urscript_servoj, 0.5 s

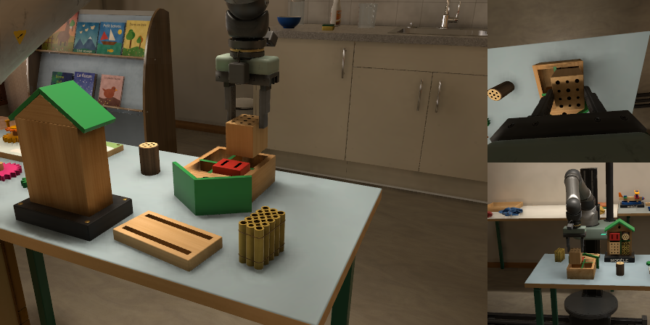R joints 10 53 21 62 -18 68 10, 707 9 141, 0 0 -100, -1 -100 0, 57. Torso joints 476. Camera -61 -354 376, 84 41 -36, 43 -90 0
servoj([0.1666, 0.9237, 0.3581, 1.0830, -0.3057, 1.1796, 0.1826])
rq_move(122)
set_torso([0.476])

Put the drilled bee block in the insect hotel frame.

servoj([0.1661, 0.9342, 0.3534, 1.0999, -0.3077, 1.1516, 0.1862])
rq_move(145)
